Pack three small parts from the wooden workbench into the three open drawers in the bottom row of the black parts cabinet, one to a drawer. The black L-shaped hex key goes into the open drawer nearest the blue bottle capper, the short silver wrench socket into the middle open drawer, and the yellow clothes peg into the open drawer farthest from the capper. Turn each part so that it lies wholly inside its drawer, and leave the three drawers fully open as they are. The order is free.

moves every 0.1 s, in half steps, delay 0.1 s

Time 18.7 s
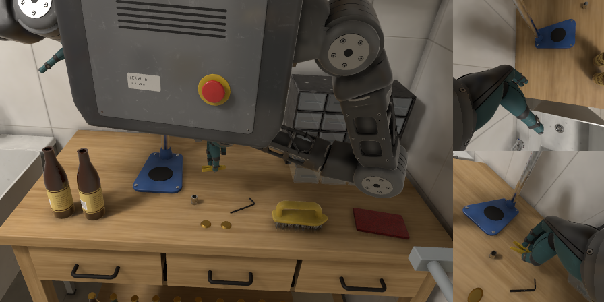C532 R503645462500600500478500597010t515533624i524557626m506557625r490542556e596597400 L378600501448582477437444446096t515512623i521394624m504394625r487393622e347545422

R606500531500490500500
R608500530500490500500
R608500526500490500500e575414488
R608500526500490500500
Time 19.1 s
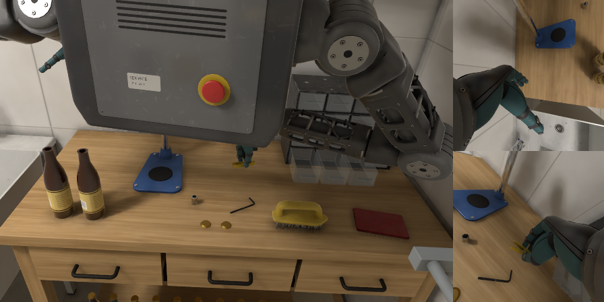C532 R526645468500600500470500595010t515533624i524557626m506557625r490542556e613581397 L378600501448582477437444446096t515512623i521394624m504394625r487393622e347545422

R609500524500490500500
R609500522500490500500
R610500520500490500500
R611500518500490500500
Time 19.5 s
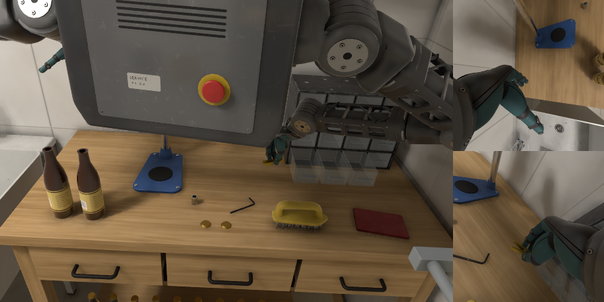C532 R550645473500600500463500593010t515533624i524557626m506557625r490542556e624563393 L378600501448582477437444446096t515512623i521394624m504394625r487393622e347545422

R610502514500490500500
R611502512500490500500
R612500510500490500500
R610500509500490500500
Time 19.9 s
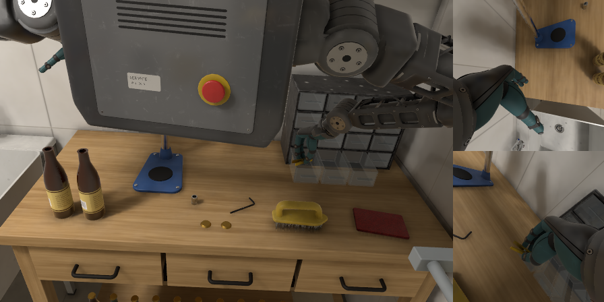C532 R573645476500600500456500590010t515533624i524557626m506557625r490542556e628550389 L378600501448582477437444446096t515512623i521394624m504394625r487393622e347545422

R603500509500490500500
R600500508500490500500
R602500508499490497500
R605502510499488497500
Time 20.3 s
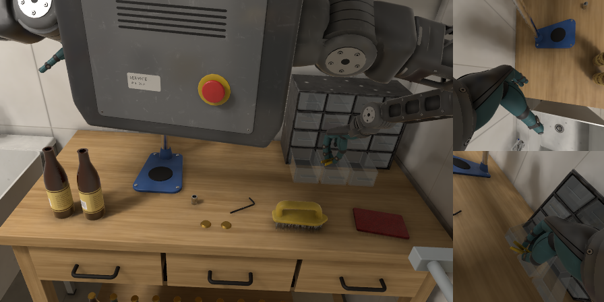C532 R596645478500600500450500586010t515533624i524557626m506557625r490542556e629545388 L378600501448582477437444446096t515512623i521394624m504394625r487393622e347545422

R601506521500488500500
R596510534501488503500
R581518552500490500500
R566524563500490500500
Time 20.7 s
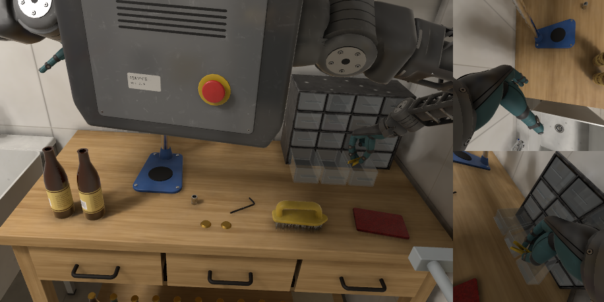C532 R617647484500600500443500582010t515533624i524557626m506557625r490542556e627551392 L378600501448582477437444446096t515512623i521394624m504394625r487393622e347545422

R545524562501492498500
R528522551501494498500e479538554
R515514534
R507506520
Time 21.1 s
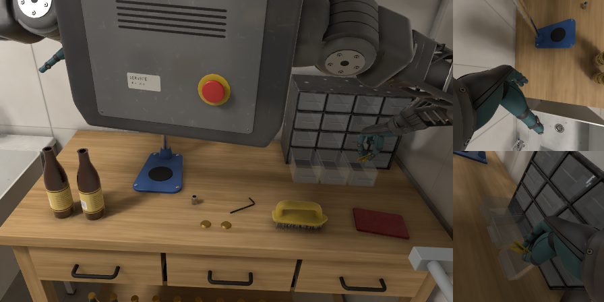C532 R626652496500600500438500579010t515533624i524557626m506557625r490542556e623560404 L378600501448582477437444446096t515512623i521394624m504394625r487393622e347545422

R503504508
hold
hold
hold
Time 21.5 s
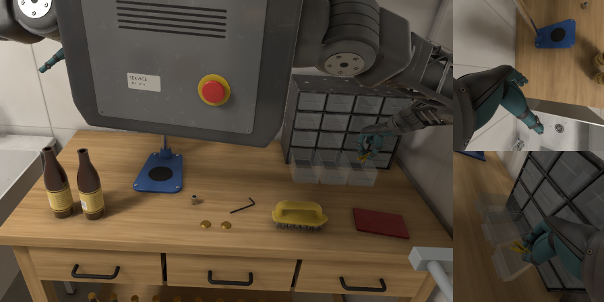C532 R627652497500600500438500579010t515533624i524557626m506557625r490542556e623561405 L378600501448582477437444446096t515512623i521394624m504394625r487393622e347545422

hold
R499516502
R498532506
R498542506
R499542504500502500500
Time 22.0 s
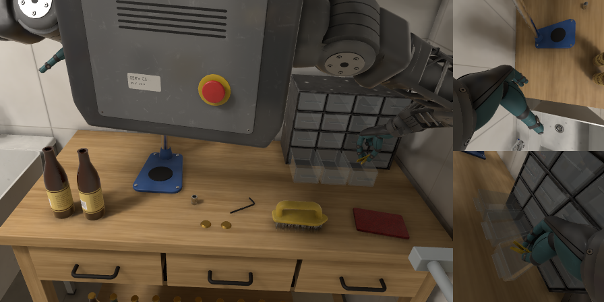C532 R626657498500600500438500579010t515533624i524557626m506557625r490542556e621565407 L378600501448582477437444446096t515512623i521394624m504394625r487393622e347545422

R499546502
R500548500
R500546500
R500540500
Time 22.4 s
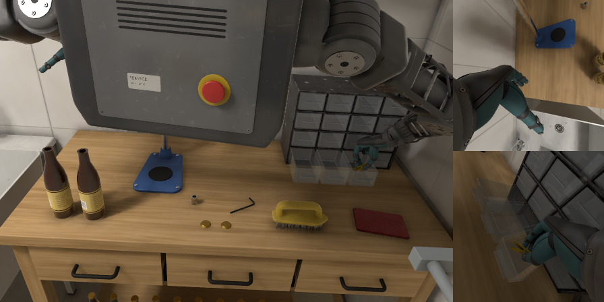C532 R626667498500600500439500579010t515533624i524557626m506557625r490542556e616571411 L378600501448582477437444446096t515512623i521394624m504394625r487393622e347545422

R500532500
R500526500
R500516500
hold
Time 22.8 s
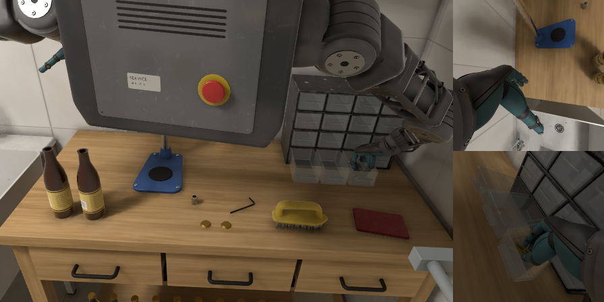C532 R626673498500600500439500579010t515533624i524557626m506557625r490542556e613575414 L378600501448582477437444446096t515512623i521394624m504394625r487393622e347545422

hold
hold
Rt501507498i499497499m500497498
Rt500501500i500499500m500499500
Rt500498500i500502500m500502500
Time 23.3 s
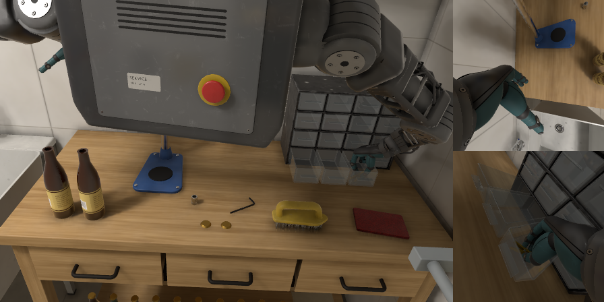C532 R626673498500600500439500579010t515532624i524558626m506557625r490542556e613575414 L378600501448582477437444446096t515512623i521394624m504394625r487393622e347545422

Rt500496500i500504500m500504500
Rt500495500i500507500m500508500r500499502
Ri500506500m500506500r500499505
Rt500501500i500503500r500499505
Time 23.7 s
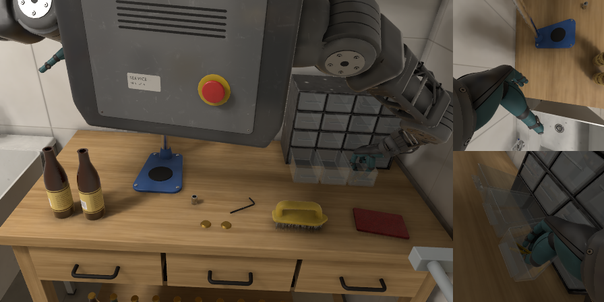C532 R626673498500600500439500579021t515528624i524563626m506563626r490542557e613575414 L378600501448582477437444446096t515512623i521394624m504394625r487393622e347545422

Rt500502500r500499506
Rr500499505
hold
Rr500500502
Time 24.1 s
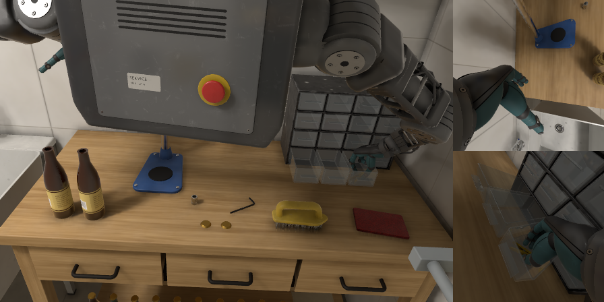C532 R626673498500600500439500579021t515529625i524565626m506565626r490540565e613575414 L378600501448582477437444446096t515512623i521394624m504394625r487393622e347545422

hold
hold
R500480500t500497500i500503500m500503500
R500456500
R503434499e537454471
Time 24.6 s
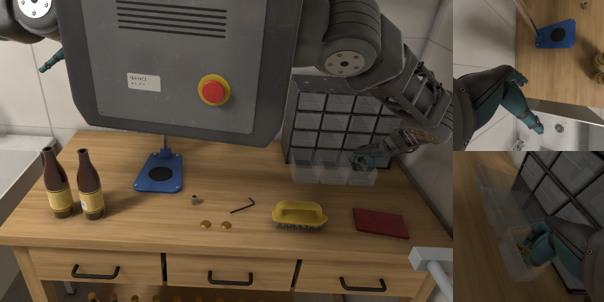C532 R626670498500600500439500579024t515528625i524566626m506566626r490540566e615572412 L378600501448582477437444446096t515512623i521394624m504394625r487393622e347545422

R501422492e541444466
R500420472e543436448
R496426449
R479444432
